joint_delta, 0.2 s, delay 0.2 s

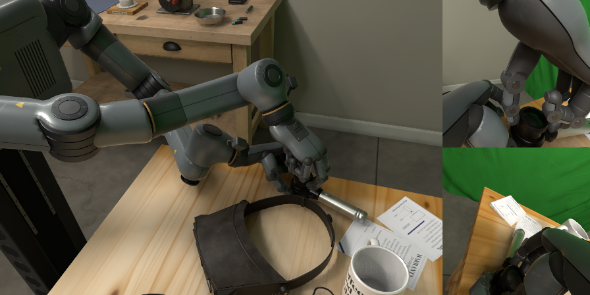R joints 80 -3 -68 39 37 -80 88, 703 104 52, -1 1 -100, 89 -45 -1, 37, tips 17 20 124, 26 74 124, 6 73 124, -13 40 66. L joints 30 21 -46 86 -25 -77 142, 691 114 18, 73 -23 -64, -35 -94 -6, 32, tips 16 -11 124, 26 -74 125, 6 -45 64, -14 -43 56. Torso joints 669. Camera 762 -458 587, -31 71 -63, 94 35 -6

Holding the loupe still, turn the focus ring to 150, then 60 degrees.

R505507477507522506507483t501516497i499494500m500493498r500500498 L499500498497498503502485t502482498i498518496m500500500r500500500 T502
